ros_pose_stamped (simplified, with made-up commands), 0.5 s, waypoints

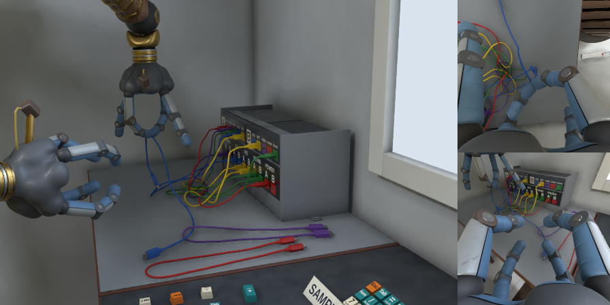R 457 -17 980, 54 82 -18, 52 -49 -69, 55, tips 0 -37 179, 37 0 178, 0 37 179, -37 0 179. L 474 319 979, 0 0 -100, -57 -82 0, 0, tips 0 7 164, 123 0 175, 1 -7 165, -116 0 177. Base. Camera 727 -830 1209, -5 97 -23, 100 5 -3
right_pose: {position: {x: 0.4567, y: -0.0175, z: 0.9801}, orientation: {x: -0.764, y: -0.080, z: -0.404, w: 0.497}}
right_gripper: {position: 0.0546}
right_thumb: {thumb_x: 0.0000, thumb_y: -0.0373, thumb_z: 0.1787}
right_index: {index_x: 0.0371, index_y: -0.0001, index_z: 0.1784}
right_middle: {middle_x: 0.0000, middle_y: 0.0369, middle_z: 0.1785}
right_ring: {ring_x: -0.0373, ring_y: 0.0002, ring_z: 0.1790}
left_pose: {position: {x: 0.4739, y: 0.3185, z: 0.9789}, orientation: {x: -0.954, y: 0.300, z: -0.001, w: 0.002}}
left_gripper: {position: 0.0000}
left_thumb: {thumb_x: 0.0000, thumb_y: 0.0073, thumb_z: 0.1642}
left_index: {index_x: 0.1227, index_y: 0.0001, index_z: 0.1749}
left_middle: {middle_x: 0.0006, middle_y: -0.0068, middle_z: 0.1649}
left_ring: {ring_x: -0.1156, ring_y: 0.0002, ring_z: 0.1768}
base: {forward: 0.0000, left: 0.0000, turn_left: 0.000}

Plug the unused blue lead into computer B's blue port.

right_pose: {position: {x: 0.4564, y: -0.0177, z: 0.9801}, orientation: {x: -0.764, y: -0.080, z: -0.404, w: 0.497}}
right_index: {index_x: 0.0372, index_y: -0.0001, index_z: 0.1784}
right_middle: {middle_x: -0.0007, middle_y: 0.0377, middle_z: 0.1786}
right_ring: {ring_x: -0.0373, ring_y: 0.0002, ring_z: 0.1791}
left_pose: {position: {x: 0.4633, y: 0.2810, z: 0.9426}, orientation: {x: -0.952, y: 0.305, z: 0.001, w: -0.002}}
left_gripper: {position: 0.0001}
left_thumb: {thumb_x: 0.0000, thumb_y: -0.0026, thumb_z: 0.1559}
left_index: {index_x: 0.1296, index_y: 0.0001, index_z: 0.1703}
left_middle: {middle_x: 0.0005, middle_y: 0.0088, middle_z: 0.1526}
left_ring: {ring_x: -0.1164, ring_y: 0.0002, ring_z: 0.1763}
base: {forward: -0.0003, left: 0.0002, turn_left: 0.000}
